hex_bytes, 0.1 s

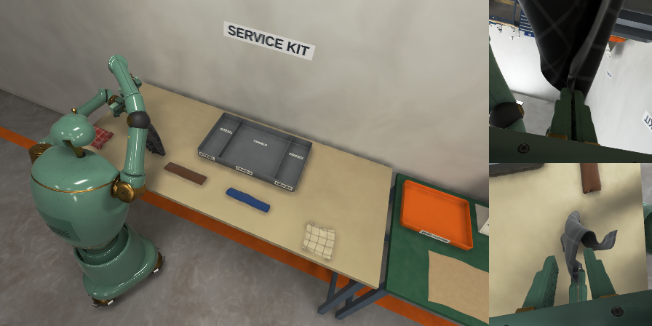R -465 947 1101, 25 96 -8, -32 0 -95, 32. L -510 1035 1119, 85 12 -51, 51 0 86, 2. Base. Camera 1287, 5 78 62, 100 -7 0

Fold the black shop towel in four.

85E82178982A800765AC77FE7F779E800800800FFF800800800
